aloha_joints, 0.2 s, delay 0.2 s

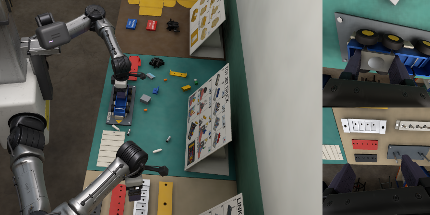R joints 140 78 -121 116 107 -102 37, 391 -429 1075, 0 0 -100, 0 -100 0, 94. L joints 82 48 -93 125 81 -85 -114, 409 181 858, 0 0 -100, -21 -98 0, 55. Torso joints 242. Base. Camera 334 -1005 2194, 14 62 -78, 99 -16 5
[1.438, 0.838, -1.630, 2.190, 1.407, -1.492, -1.998, 0.58, 2.447, 1.358, -2.113, 2.020, 1.862, -1.784, 0.643, 1.00, 0.242, 0.000, 0.000, 0.000]

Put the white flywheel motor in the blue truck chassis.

[1.428, 0.837, -1.636, 2.187, 1.393, -1.486, -1.997, 0.47, 2.447, 1.359, -2.113, 2.020, 1.862, -1.784, 0.643, 1.00, 0.242, 0.000, 0.000, 0.000]
